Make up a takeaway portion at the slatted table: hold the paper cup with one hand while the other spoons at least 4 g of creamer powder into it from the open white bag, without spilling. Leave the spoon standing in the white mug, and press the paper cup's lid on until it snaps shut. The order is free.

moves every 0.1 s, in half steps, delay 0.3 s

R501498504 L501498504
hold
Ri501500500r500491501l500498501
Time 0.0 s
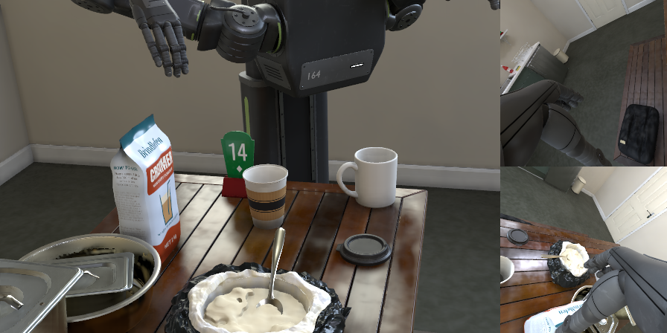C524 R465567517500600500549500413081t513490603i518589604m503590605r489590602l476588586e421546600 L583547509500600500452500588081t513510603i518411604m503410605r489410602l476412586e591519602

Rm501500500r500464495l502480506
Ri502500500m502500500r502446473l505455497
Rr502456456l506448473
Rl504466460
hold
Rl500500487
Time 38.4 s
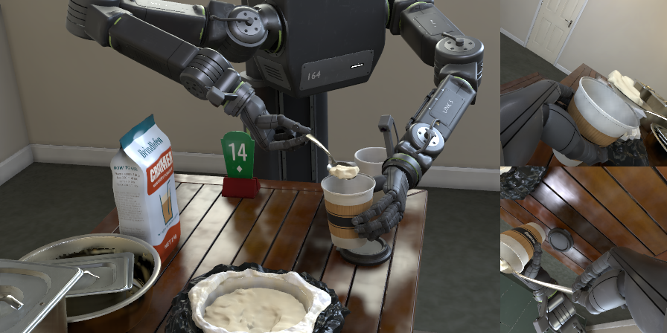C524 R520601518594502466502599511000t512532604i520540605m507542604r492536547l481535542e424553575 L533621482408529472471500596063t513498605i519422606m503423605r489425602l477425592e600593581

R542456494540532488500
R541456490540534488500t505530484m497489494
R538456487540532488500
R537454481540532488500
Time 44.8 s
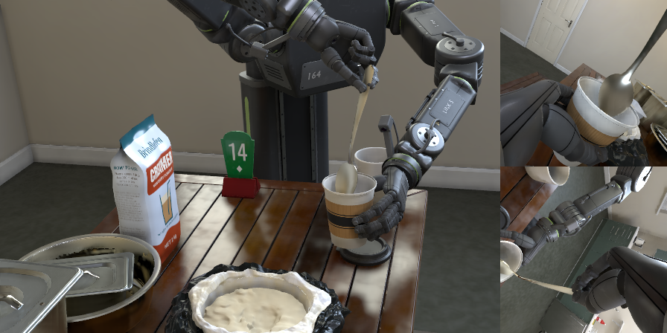C524 R539573489539556427574527561000t512532604i519541605m504542605r492536547l481535542e454527556 L533621482408529472471500596063t513498605i518422606m503423605r489425603l477425592e600593581

hold
hold
hold
hold
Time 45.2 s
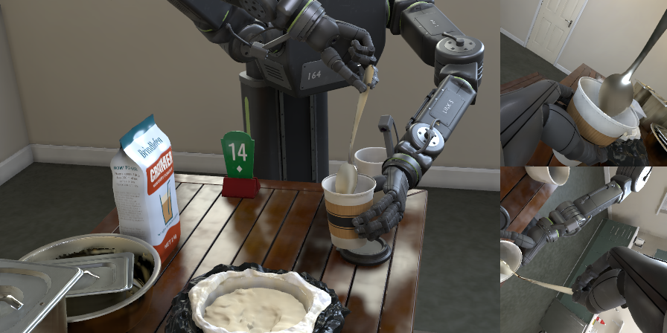C524 R539573489539556427574527561000t512532604i519541605m504542605r492536547l481535542e454527556 L533621482408529472471500596063t512498605i518422606m503423605r489425603l477425592e600593581

hold
hold
hold
hold
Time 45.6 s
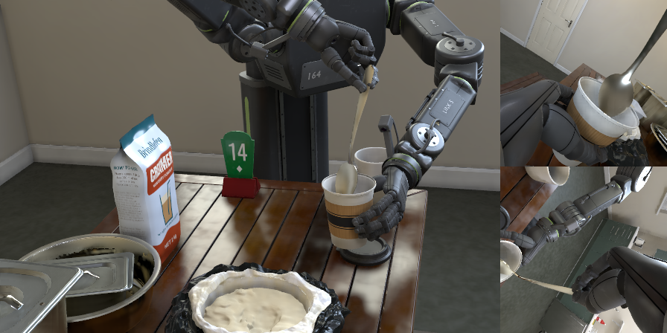C524 R539573489539556427574527561000t512532604i519541605m504542605r492536547l481535542e454527556 L533621482408529472471500596063t512498605i518422606m503423605r489425603l477425592e600593581

hold
hold
hold
hold
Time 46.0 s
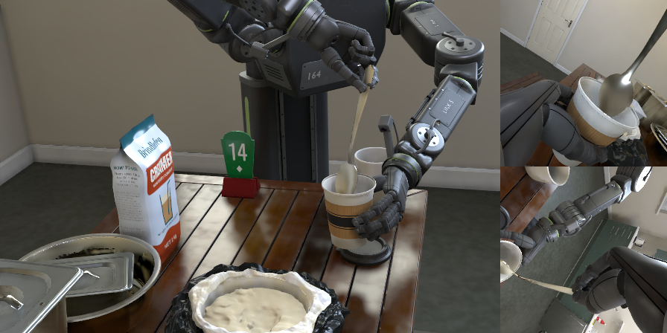C524 R539573489539556427574527561000t512532604i519541605m504542605r492536547l481535542e454527556 L533621482408529472471500596063t512498605i518422606m503423605r489425603l477425592e600593581

Lt501491500m499501500r501501500
hold
hold
hold
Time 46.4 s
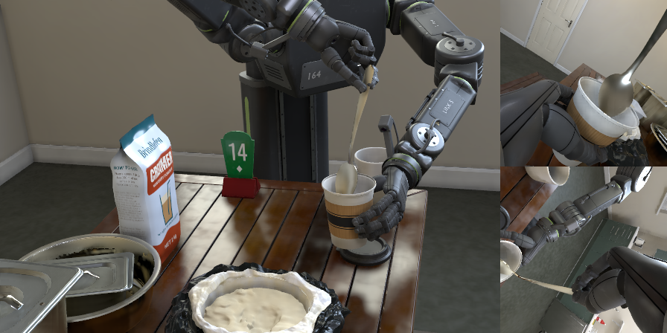C524 R539573489539556427574527561000t512532604i519541605m504542605r492536547l481535542e454527556 L533621482408529472471500596063t512498605i518422606m503423605r489425603l477425592e600593581

hold
hold
hold
Rt505530484
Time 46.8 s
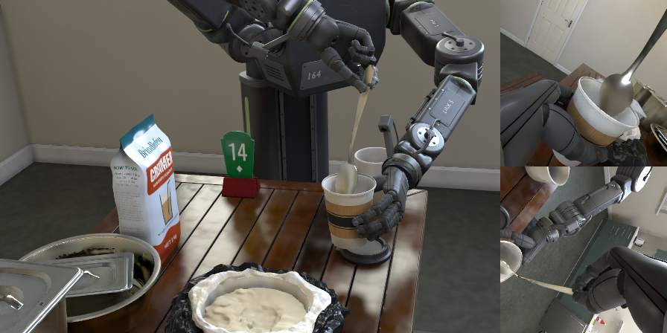C524 R539573489539556427574527561000t512532604i519541605m504542605r492536547l481535542e454527556 L533621482408529472471500596063t513498605i518422606m502423605r490425603l477425592e600593581

hold
hold
hold
hold
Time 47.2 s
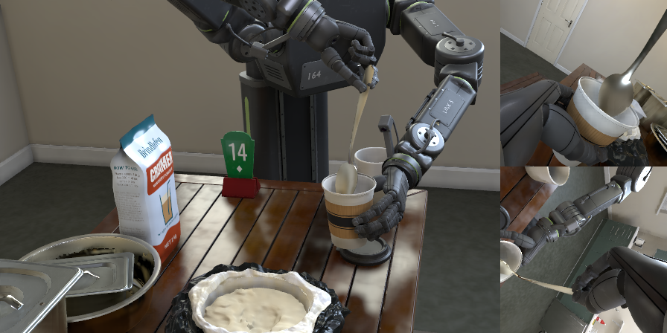C524 R539573489539556427574527561000t512532604i519540605m504542605r492536547l481535542e454527556 L533621482408529472471500596063t513498605i518422606m502423605r490425603l477425592e600593581

hold
hold
hold
hold
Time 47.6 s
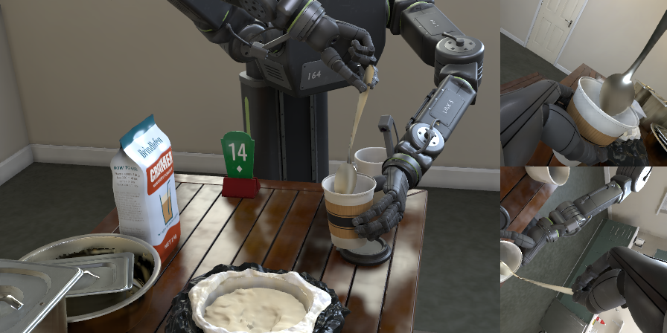C524 R539573489539556427574527561000t512532604i519540605m504542605r492536547l481535542e454527556 L533621482408529472471500596063t513498605i518422606m502423605r490425603l477425592e600593581

hold
hold
hold
hold
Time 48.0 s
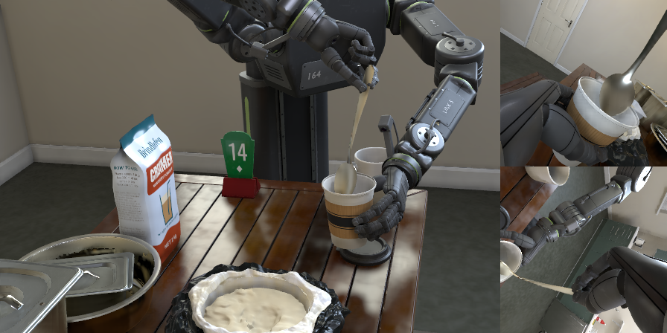C524 R539573489539556427574527561000t512532604i519540605m504542605r492536547l481535542e454527556 L533621482408529472471500596063t513498605i518422606m502423605r490425603l477425592e600593581

hold
hold
hold
hold
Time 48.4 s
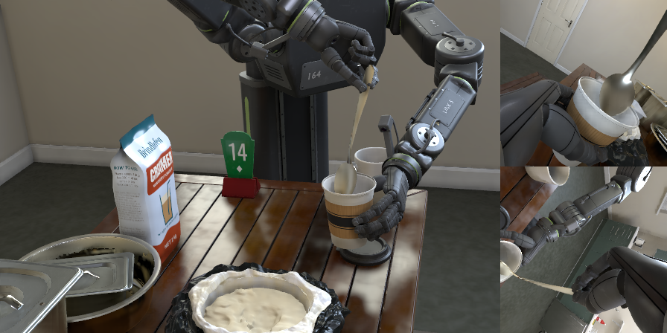C524 R539573489539556427574527561000t512532604i519540605m504542605r492536547l481535542e454527556 L533621482408529472471500596063t513498605i518422606m502423605r490425603l477425592e600593581

hold
hold
hold
Lm501501500r499500500
